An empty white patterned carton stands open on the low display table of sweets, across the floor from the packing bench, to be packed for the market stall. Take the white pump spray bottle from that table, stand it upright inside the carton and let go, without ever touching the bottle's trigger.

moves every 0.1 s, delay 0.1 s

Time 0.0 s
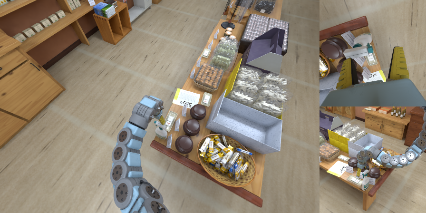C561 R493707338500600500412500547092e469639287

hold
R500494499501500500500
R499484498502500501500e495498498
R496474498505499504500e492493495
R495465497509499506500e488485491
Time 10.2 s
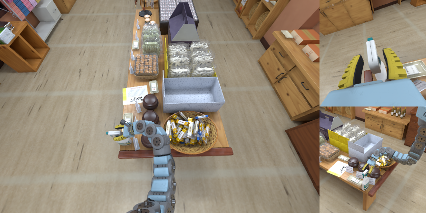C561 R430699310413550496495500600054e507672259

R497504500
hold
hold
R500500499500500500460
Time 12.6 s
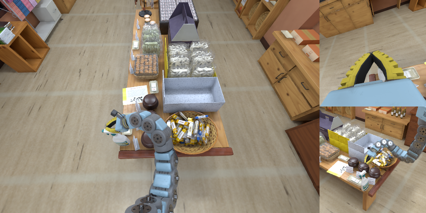C561 R429668309414550497496500600000e509660266

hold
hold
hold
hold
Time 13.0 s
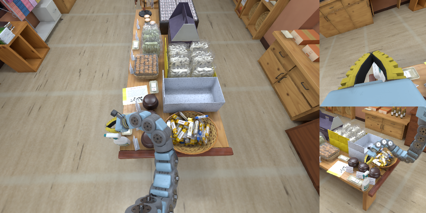C561 R429668309414550497496500600000e509660266

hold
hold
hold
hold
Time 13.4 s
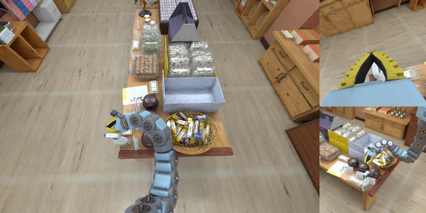C561 R429668309414550497496500600000e509660266

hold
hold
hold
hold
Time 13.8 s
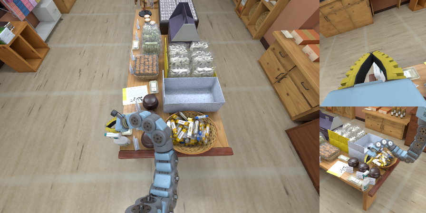C561 R429668309414550497496500600000e509660266

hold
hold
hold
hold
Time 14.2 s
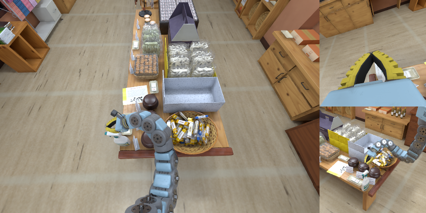C561 R429668309414550497496500600000e509660266

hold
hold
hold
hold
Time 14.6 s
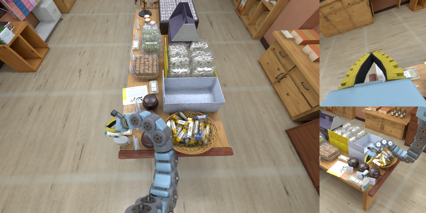C561 R429668309414550497496500600000e509660266

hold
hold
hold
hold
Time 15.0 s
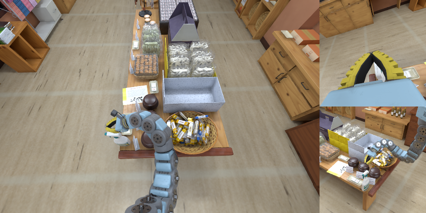C561 R429668309414550497496500600000e509660266

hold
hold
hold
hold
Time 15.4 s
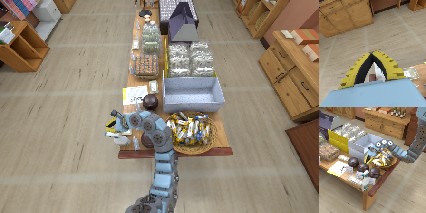C561 R429668309414550497496500600000e509660266

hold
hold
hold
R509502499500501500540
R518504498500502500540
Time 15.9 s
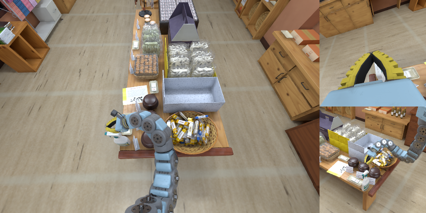C561 R429668309414550497496500600000e509660266

R524512498500502500540
R524520498500502500540
R522526497500502500540
R517528498500502500532
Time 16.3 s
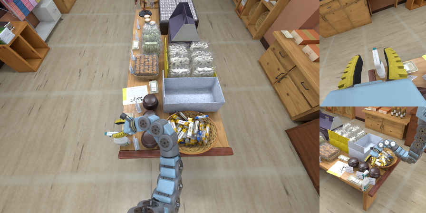C561 R439675308413550500500500600067e515663260

R512523499
R507516499500501500500
R503509500
Re504498499
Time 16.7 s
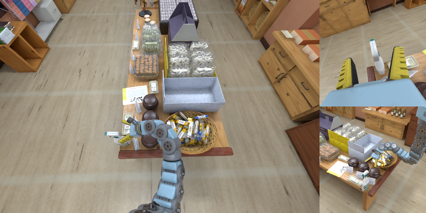C561 R444684308413549501501500600092e517667255

hold
hold
hold
hold
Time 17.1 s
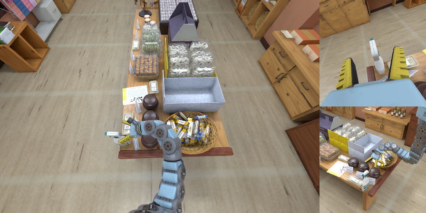C561 R444684308413550501502500600092e518666255

R493508500500499500493
R484516501500499500482
R473524501500499500500
R469529500500499499484
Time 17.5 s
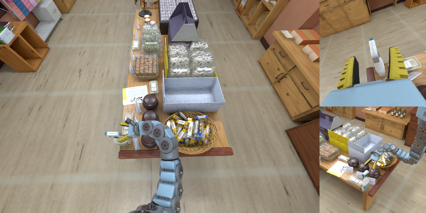C561 R439689308413549500500500600075e515668255

R473525500
R481517500501500500488
R488511500
R492507500
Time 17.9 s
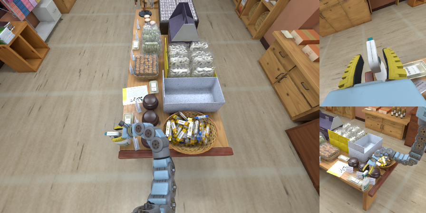C561 R428699308413549499499500600054e506672256

R496503500500501499500
hold
hold
R500500501500500500460
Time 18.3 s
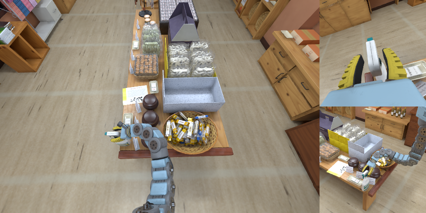C561 R427700308413550499499500600054e505673256

R500500501500500500460
R500500501500500500460
R500500500500500500466
hold
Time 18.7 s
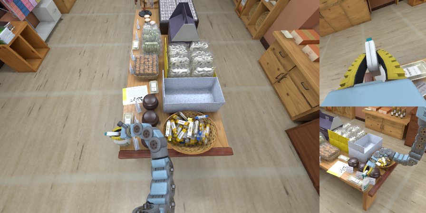C561 R427700308413550499499500600022e505673256

hold
R499500499
R499495499
R500487500
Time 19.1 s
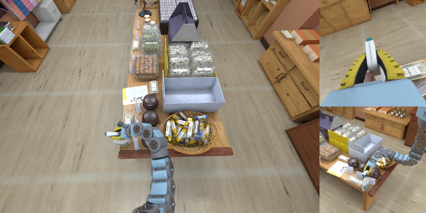C561 R427700308414550499499500600020e505673256

R500473502e505491505
R499462502e506487508
R500453501e505485510
R500448500e503484512
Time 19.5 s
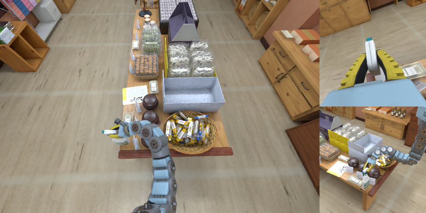C561 R427687308414551500500500600020e506669258

R500452501e502485513
R499459501e501487513
R499469500e501490510
R499479501e500494507
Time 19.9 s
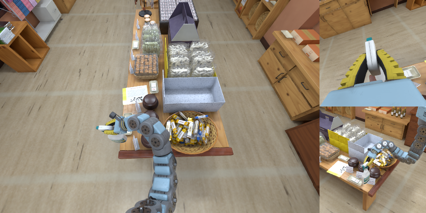C561 R427668308414551500500500600020e507662263

R500489501e500497503
R500495501
hold
hold
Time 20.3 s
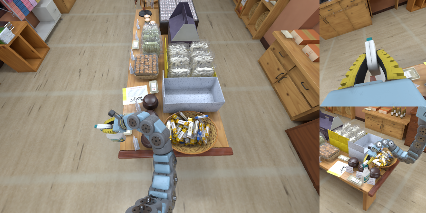C561 R427665308413550499499500600020e507660265

hold
hold
hold
R499498500
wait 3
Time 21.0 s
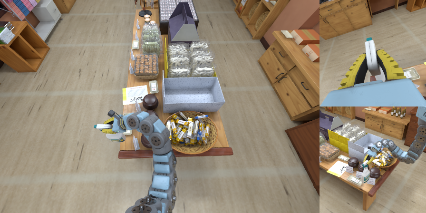C561 R427665308413550499499500600020e507660265

R508497503500502500500
R516495505500504500500
R526494507501505500500
R532492509501507501500
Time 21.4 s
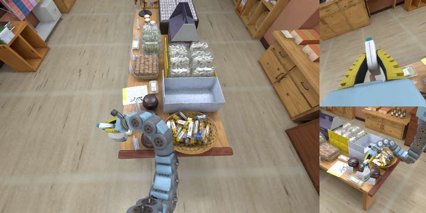C561 R431664309414551503503500600020e509660264

R541491512500509501500e528495490
R546490514499510501500e540487489
R550489515500511500500e540485488
R549489515500511500500e532489487
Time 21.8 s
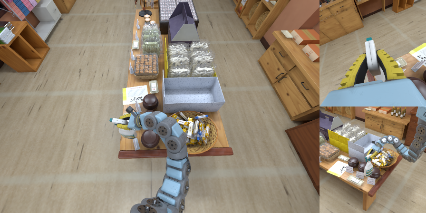C561 R450660315415550515517500598020e522657260

R548490514500511500500e527492488
R548490515500511501500e525493489
R549490516500511501500e524492491
R548490518500511500500e523491493
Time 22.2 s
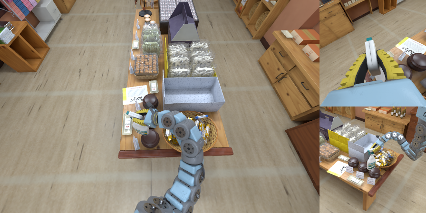C561 R472656321418550529534501594020e535652255

R548490519501511500500e522490495
R548490520501511500500e521490495
R547491520500511500500e519490497
R547491522500512500500e518490499
